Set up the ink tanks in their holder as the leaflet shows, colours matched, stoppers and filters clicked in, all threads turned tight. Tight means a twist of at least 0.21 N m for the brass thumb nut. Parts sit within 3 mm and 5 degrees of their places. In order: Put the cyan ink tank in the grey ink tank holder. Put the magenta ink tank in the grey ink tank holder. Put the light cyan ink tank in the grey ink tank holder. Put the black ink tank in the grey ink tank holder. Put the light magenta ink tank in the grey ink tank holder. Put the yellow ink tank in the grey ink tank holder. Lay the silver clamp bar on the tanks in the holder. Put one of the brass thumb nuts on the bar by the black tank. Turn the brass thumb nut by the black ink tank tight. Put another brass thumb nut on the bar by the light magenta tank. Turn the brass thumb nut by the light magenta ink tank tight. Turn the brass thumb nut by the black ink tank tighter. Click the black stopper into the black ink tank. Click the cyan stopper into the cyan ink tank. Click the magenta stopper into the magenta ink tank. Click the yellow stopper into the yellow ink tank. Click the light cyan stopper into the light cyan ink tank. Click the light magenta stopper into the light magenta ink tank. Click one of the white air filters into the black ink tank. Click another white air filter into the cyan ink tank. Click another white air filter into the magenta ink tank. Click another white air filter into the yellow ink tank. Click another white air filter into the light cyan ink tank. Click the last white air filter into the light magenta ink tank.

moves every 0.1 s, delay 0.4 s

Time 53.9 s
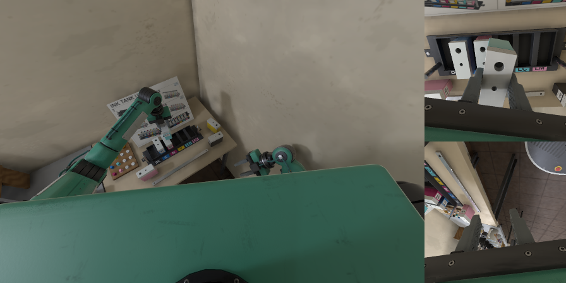C561 R534667299433574496550541424044e608645218 L438669361500600499592500540036e392627280 E494561

L503526501
L499514499
L499504499
L499499499
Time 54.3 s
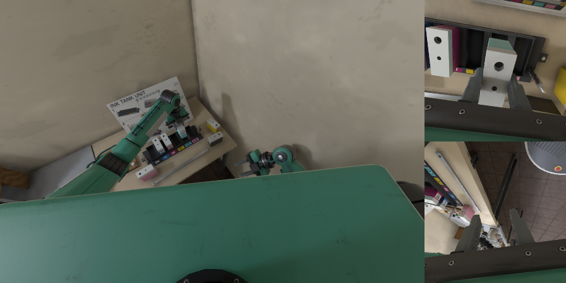C561 R534667299433574496550541424044e607645218 L453682369500600500582501557036e410632287 E494561

hold
hold
hold
hold
L498499498
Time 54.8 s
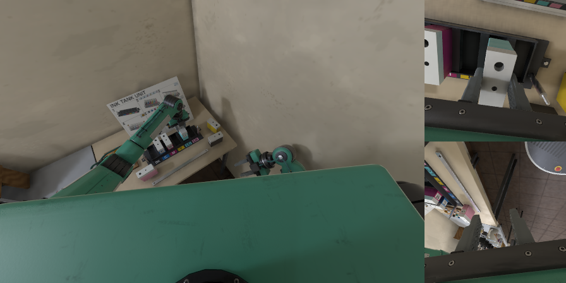C561 R534667299433574496550541424044e607645218 L453687369500600500582500557036e411633287 E494561

hold
L499498498
L499498499500499500500
L499498499
L500499499
L500501499
